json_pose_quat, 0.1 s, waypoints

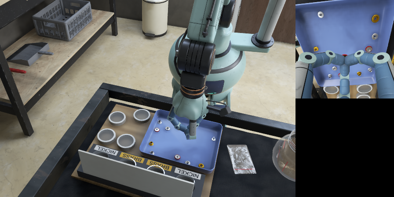R 423 -63 60, 0 1 -100, 71 -70 0, 0, tips 0 -8 131, 7 4 131, -6 3 130. Base. Camera 982 -84 668, -74 -12 -66, -16 99 0
{"arm": {"position": [0.423, -0.063, 0.060], "rotation": [0.002, -0.923, -0.385, -0.003], "gripper": 0.000, "thumb": [0.000, -0.008, 0.131], "index": [0.007, 0.004, 0.131], "middle": [-0.006, 0.003, 0.130]}, "base": [0.000, 0.000, 0.000]}

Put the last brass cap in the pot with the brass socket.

{"arm": {"position": [0.480, -0.128, 0.062], "rotation": [-0.002, -0.853, -0.522, -0.002], "thumb": [0.000, 0.002, 0.123], "index": [-0.007, -0.004, 0.119], "middle": [0.007, -0.005, 0.118]}}
